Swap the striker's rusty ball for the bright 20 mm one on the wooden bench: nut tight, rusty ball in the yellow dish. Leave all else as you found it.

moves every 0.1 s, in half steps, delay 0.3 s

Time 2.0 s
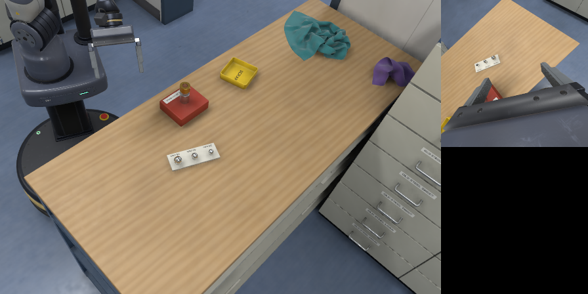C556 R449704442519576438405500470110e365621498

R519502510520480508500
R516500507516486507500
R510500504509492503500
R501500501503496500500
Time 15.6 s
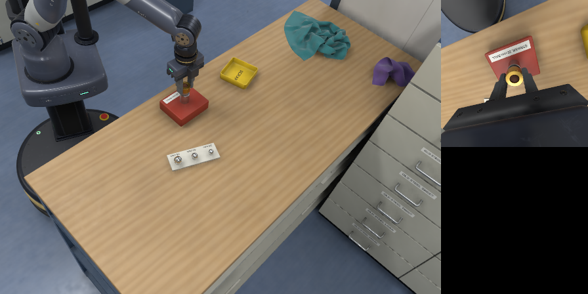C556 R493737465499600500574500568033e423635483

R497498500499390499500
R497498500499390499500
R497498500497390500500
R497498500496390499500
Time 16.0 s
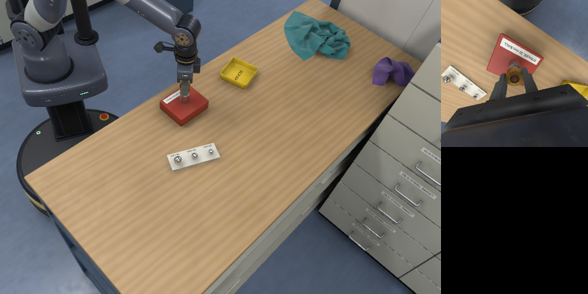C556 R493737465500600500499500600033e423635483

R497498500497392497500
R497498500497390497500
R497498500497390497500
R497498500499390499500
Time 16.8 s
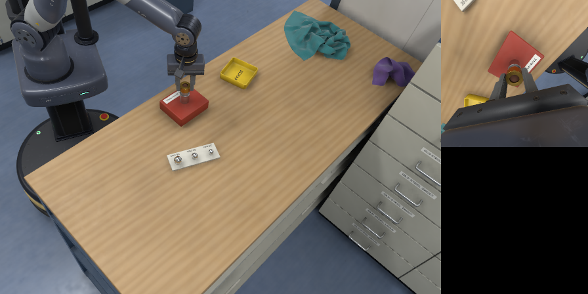C556 R493737465499600500403499477033e423635483

R497498500500416497500
R497498500500462497500
hold
R497498500500500500500
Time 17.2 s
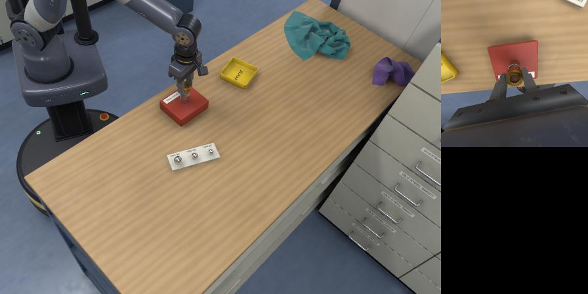C556 R493737465499600500450500414033e423635484

hold
hold
R497498500500500500510
R497498500500500500509
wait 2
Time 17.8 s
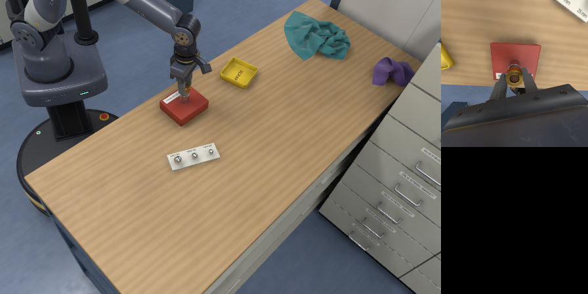C556 R493737465500600500458500409033e423635484

R500498500500526500500
R500498500500570500500
R497498500503600500500
R497498500503608500500
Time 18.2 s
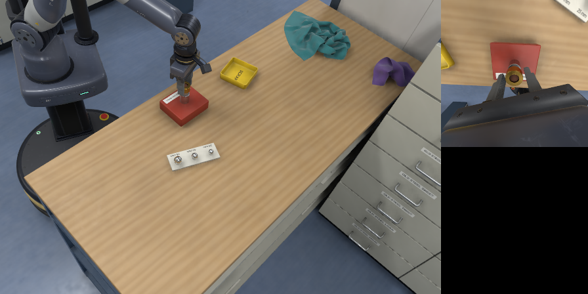C556 R493737465500600500458500409042e423635484

R497498500500608500500
R499500501500608500500
R497500500503610500500
R497498500503610500500
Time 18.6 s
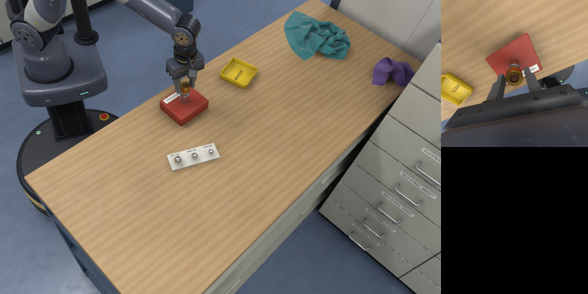C556 R493737465500600500416500445042e423635483

R499498499501608501500
R499498501501608501500
R497500500501610501500
R497498500501610501500
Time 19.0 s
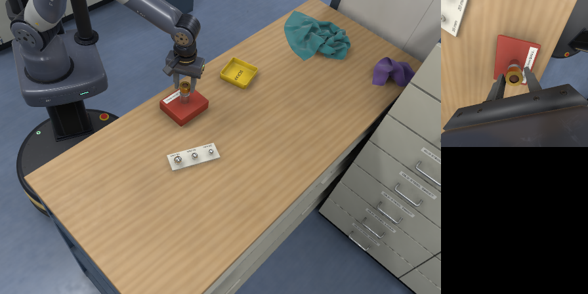C556 R493737465500600500403500526042e423635484

R499498499501610499500
R499498499501608499500
R497498500501610501500
R499500501501610501500
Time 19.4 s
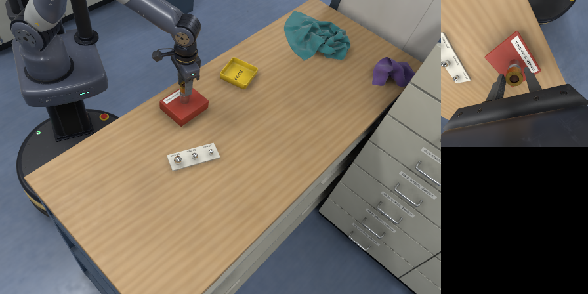C556 R493737465499600500464500593042e423635484

R499500501503610500500
R497498500501608499500
R497498500500610500500
R497498500501610501500
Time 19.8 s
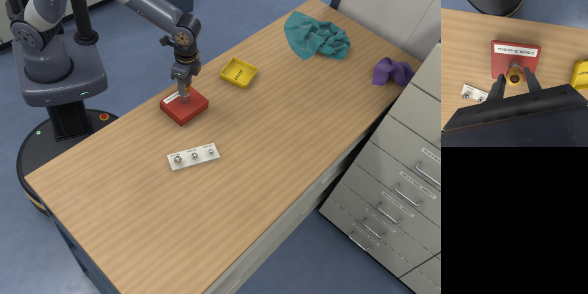C556 R493737465500600500545500589042e423635484

R499498499503610500500
R499498499501610499500
R499500501500610500500
R499500501501610501500
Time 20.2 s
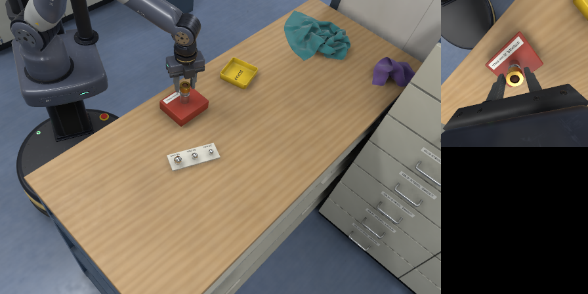C556 R493737465500600500596500527042e423635484

R497498500503608500500
R497498500501610499500
R497498500500608500500
R497498500501608501500
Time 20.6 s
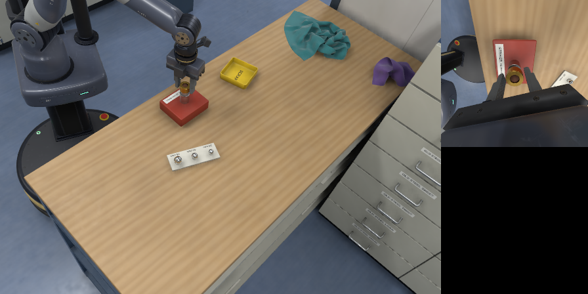C556 R493737465500600500584500446042e423635484

R499498499503586500500
R499500499500540500500
hold
R499498501500500500500
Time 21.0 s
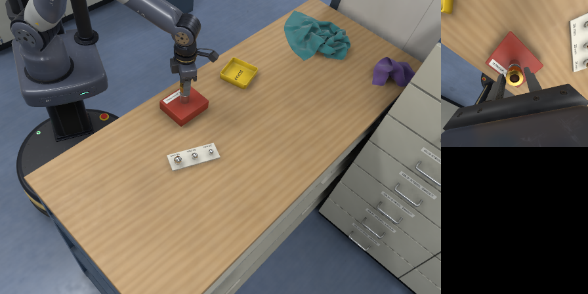C556 R493737465500600500517500401042e423635484

R499498501501500499480
hold
hold
hold
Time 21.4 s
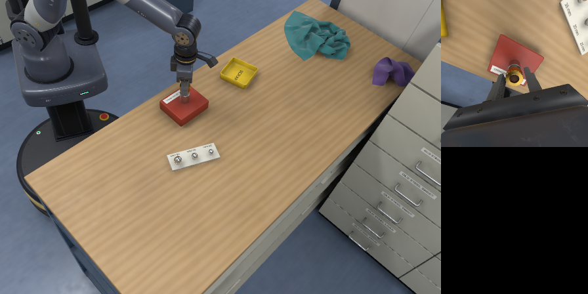C556 R493737465500600500499500400042e423635484

R497498500
hold
R497498500500474500500
R497498500497430500500
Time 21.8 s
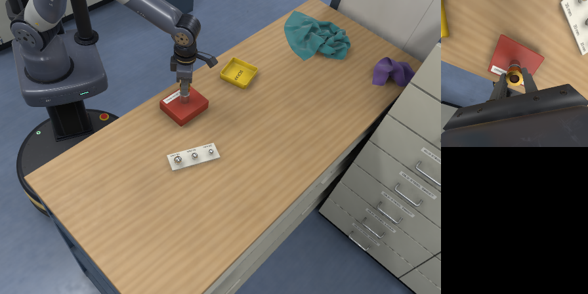C556 R493737465500600500499500400032e423635483

R497498500497402500500
R497498500499392499500
R497498500499390499500
R497498500497390497500
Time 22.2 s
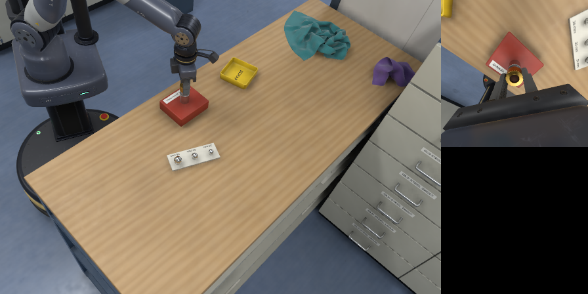C556 R493737465500600500533500405032e423635483

R497498500497390497500
R497498500497392497500
R497498500497392497500
R497498500497390497500
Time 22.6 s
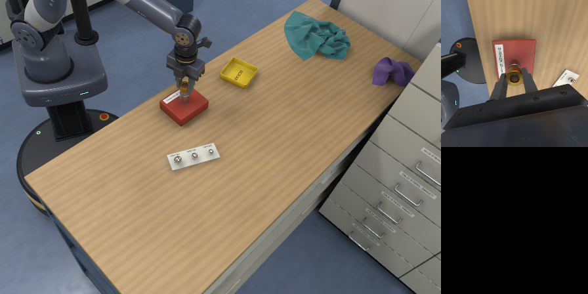C556 R493737465499600501592501462032e423635483

R497498500499390499500
R497498500499392499500
R497498500499390499500
R497498500499392499500
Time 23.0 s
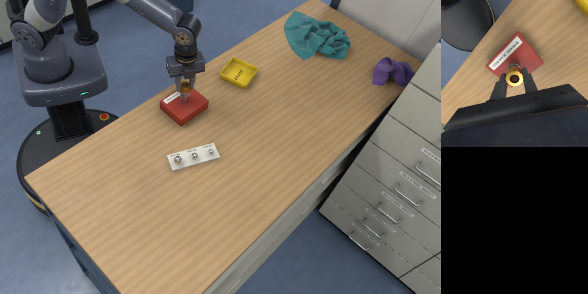C556 R493737465499600500591501542032e423635484

R497498500499390499500
R497498500499390499500
R497498500499390499500
R497498500499392499500
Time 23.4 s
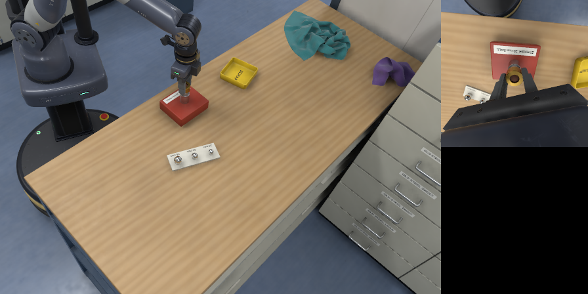C556 R493737465499600500529500596032e423635484

R497498500499392499500
R497498500497390497500
R497498500497388497500
R497498500497388497500
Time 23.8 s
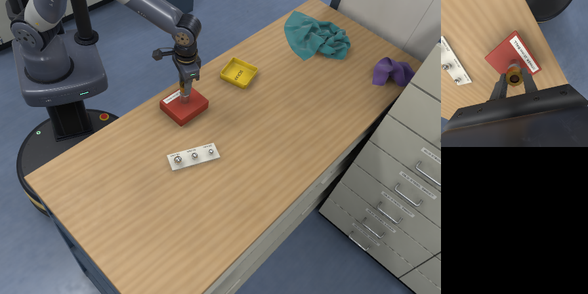C556 R493737465499600501449499586032e423635483

R497498500497392497500
R497498500497392497500
R497498500497390497500
R497498500497390497500
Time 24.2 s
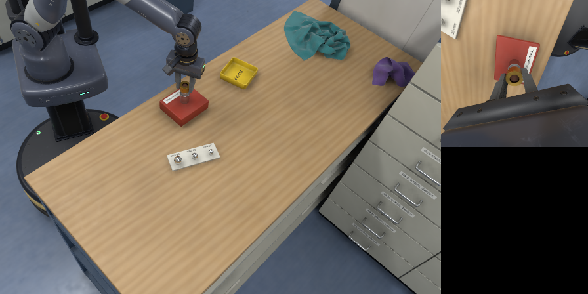C556 R493737465499600501402499519032e423635483

R497498500500390497500
R497498500500390497500
R497498500500414497500
R497498500500460497500
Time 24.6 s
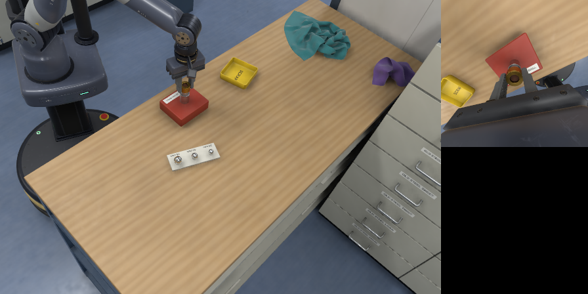C556 R493737465499600500420499440032e423635484

hold
hold
R497498500500502500510
hold
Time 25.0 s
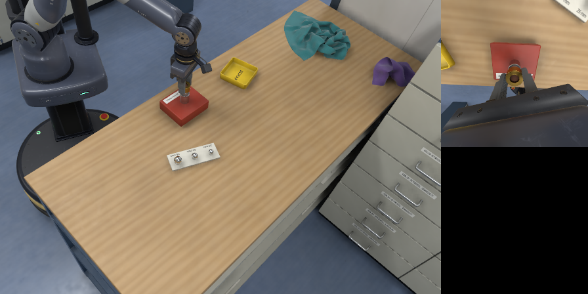C556 R493737465500600500458500409032e423635484

hold
hold
R499498501501508499500
R499498501501546499500
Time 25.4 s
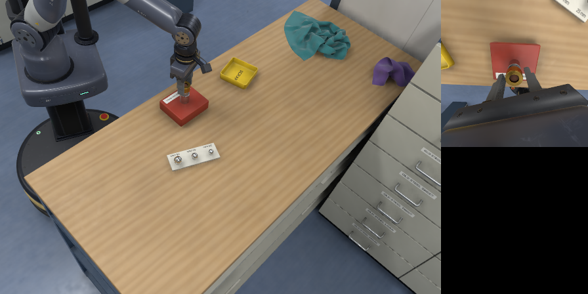C556 R493736465499600500458500409042e423635484

R499498499500586500500
R499500499501604501500
R497500500501608501500
R497498500500608500500
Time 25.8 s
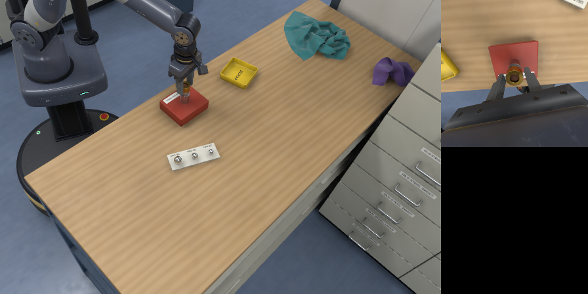C556 R493736465500600500445500417042e423635484

R499498501500606500500
R499498501503608500500
R497498500503608500500
R499498499501606501500
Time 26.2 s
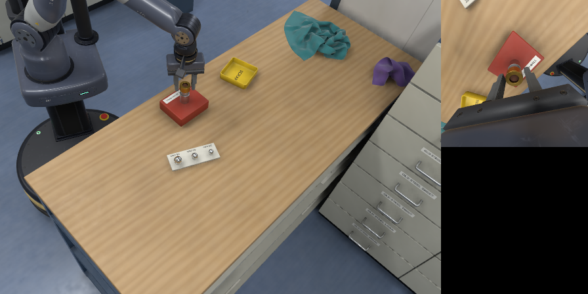C556 R493736465500600500402500482042e423635484

R499500499501608501500
R497500500500606500500
R497498500500608500500
R499498501503608500500
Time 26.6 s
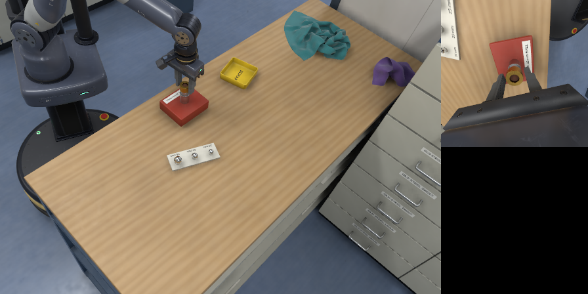C556 R493736465500600500427500568042e423635484

R497498500503608500500
R497498500500608500500
R497498500500606500500
R499500501503608500500
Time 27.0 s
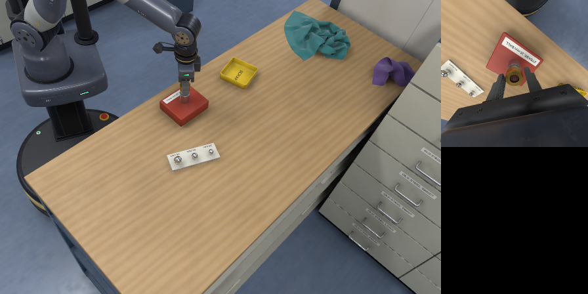C556 R493736465500600500490500600042e423635484

R499500499503608500500
R499498499501608501500
R497498500500608500500
R497498500501608499500
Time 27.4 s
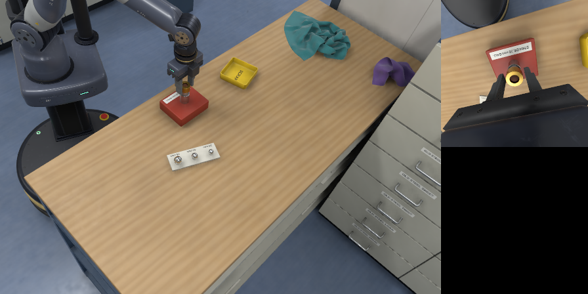C556 R493736466500600500566500575042e423635484

R497498500503608500500
R497500500501608501500
R499500501500606500500
R499498501501608499500
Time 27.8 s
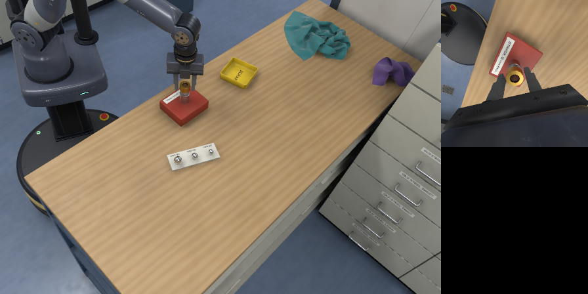C556 R493736465500600500600500492042e423635484

R497498500503608500500
R499498499501608501500
R499498499500602500500
R497498500500560500500
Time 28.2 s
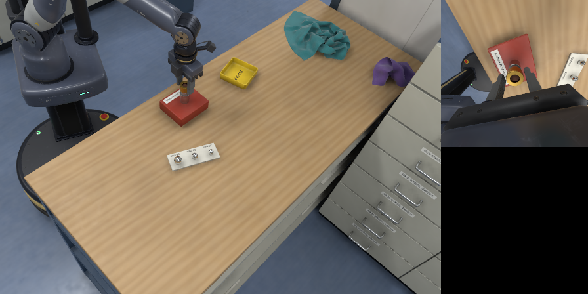C556 R493736466500600500569500428042e423635484

R497498500500520500500
hold
R499500501500500500479
hold
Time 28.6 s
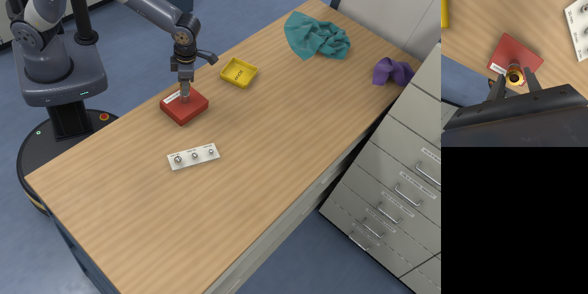C556 R493736465500600500509500400042e423635484

hold
hold
R497498500500492500500
R497498500500454500500
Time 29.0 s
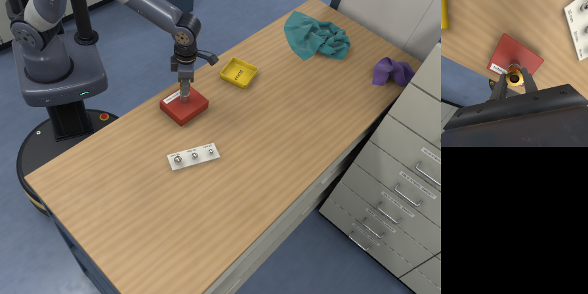C556 R493736465500600500508500400033e423635484

R497498500499414499500
R497498500499396499500
R497496500499394499500
R497496500499392499500
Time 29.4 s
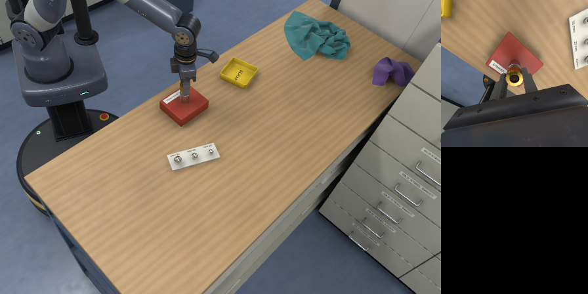C556 R493736465500600500532500405032e423635484

R497496500499392499500
R497496500497392497500
R497496500497394497500
R497496500497394497500
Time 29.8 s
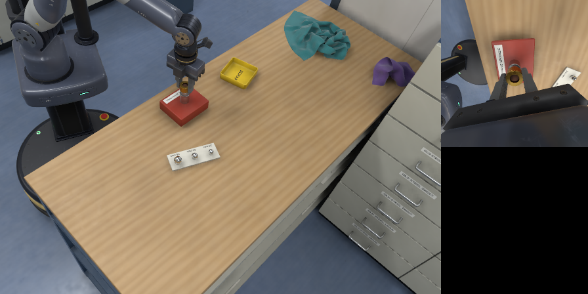C556 R493736465499600501591501458032e423635483

R497496500497394497500
R497496500499392496500
R497496500500392497500
R497496500499392499500
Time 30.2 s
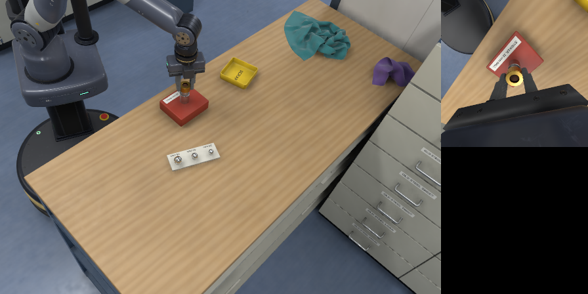C556 R493736465499600500596501528032e423635484

R497494500499394499500
R497494500499392499500
R497494500499394499500
R497494500499394499500
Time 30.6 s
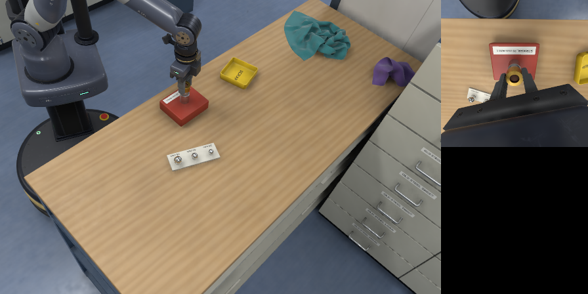C556 R493736465499600500536500593032e423635484

R497494500499394499500
R497494500499392499500
R497494500497394497500
R497494500499392496500
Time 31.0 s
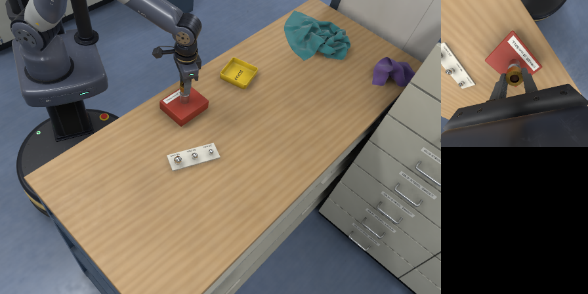C556 R493736465499600500456499590032e423635484

R497494500500394497500
R497494500497392497500
R497492500497392497500
R497492500497394497500
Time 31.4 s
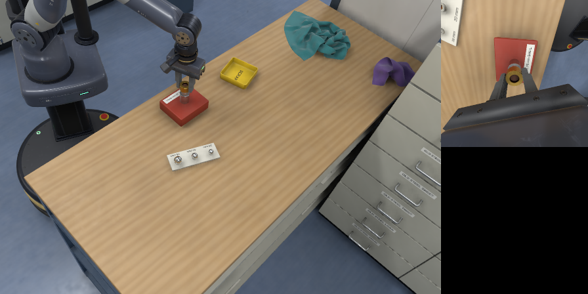C556 R493736465499600501405499530032e423635484

R497492500499392496500
R497492500500392497500
R499494499500400497500
R500498500499438499500
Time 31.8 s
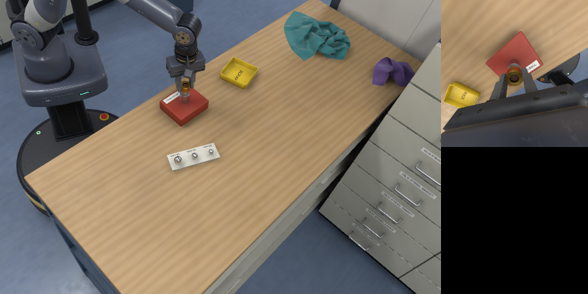C556 R493736465499600500413499451032e423635484

hold
hold
hold
R497480500
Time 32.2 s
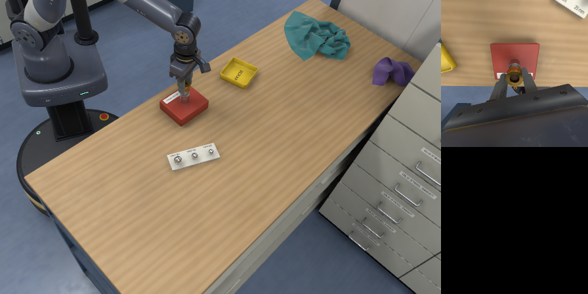C556 R493735465500600500455500411032e422635484

R503462494500502500500
R525462471500506500500
R552476447500510500500
R564510434500512500500
R561540437500512500500
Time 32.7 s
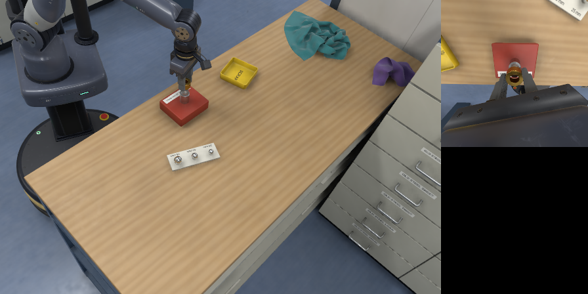C556 R493733465500600500455500411032e421634484

R547568448500510500500
R533584463499510499500
R519586477499510499500
R510580490499510499500
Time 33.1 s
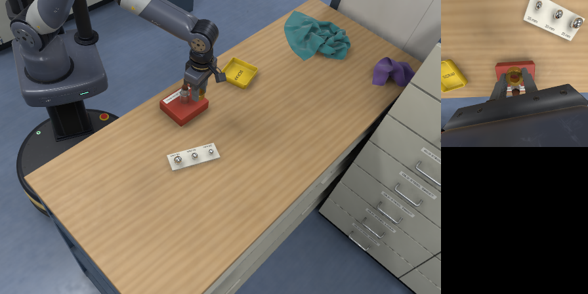C556 R506733452499600500447500415032e432644477

R503566497500508497500
R499552501500506497500
R497534500
R497520500
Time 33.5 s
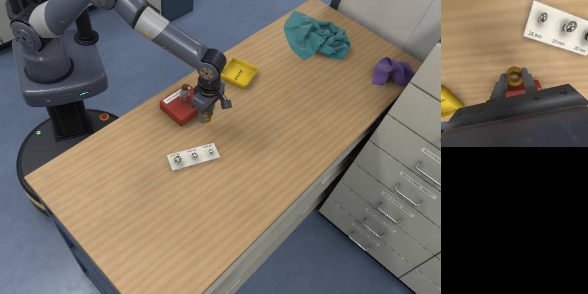C556 R512749447499600500442500419032e442654472

R497510500
hold
hold
R499502501500500500513
